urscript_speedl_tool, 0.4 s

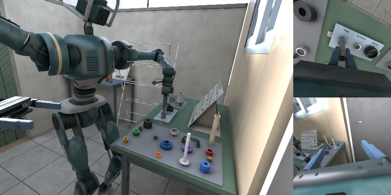R -272 194 379, 100 4 -1, -1 0 -100, 110. L 144 340 930, 0 100 0, 28 0 96, 18. Base. Camera 458, 2 31 95, 100 -7 0

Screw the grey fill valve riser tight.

speedl(in_tool([0.000, 0.000, 0.000, 0.00, 0.00, 0.00]), a=5) # right
rq_move(0) # right
speedl(in_tool([0.001, 0.001, 0.001, 0.00, 0.00, 1.93]), a=5) # left
rq_move(255) # left
set_base([0.000, 0.000, 0.000])
